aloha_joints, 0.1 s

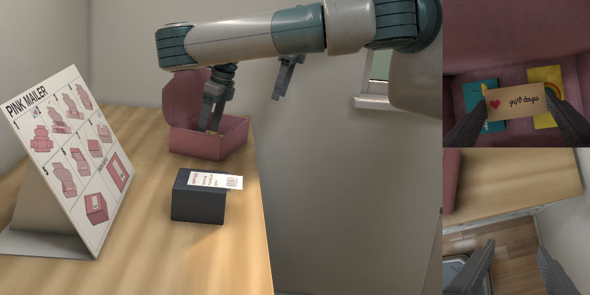R joints 96 26 -105 101 -96 69 -133, 642 -74 132, 17 9 -98, 48 -88 0, 65. L joints 73 41 -87 104 64 -85 94, 625 234 39, 17 9 -98, 49 -87 0, 89. Torso joints 797. Base. Camera -511 1123 475, 73 -61 -31, -62 -78 8
[1.276, 0.717, -1.526, 1.822, 1.123, -1.489, 1.636, 0.69, 1.674, 0.463, -1.838, 1.758, -1.671, 1.199, -2.321, 0.51, 0.797, 0.000, 0.000, 0.000]

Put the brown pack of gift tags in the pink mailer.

[1.273, 0.711, -1.529, 1.815, 1.116, -1.491, 1.636, 0.78, 1.674, 0.463, -1.838, 1.758, -1.671, 1.199, -2.321, 0.51, 0.797, 0.000, 0.000, 0.000]
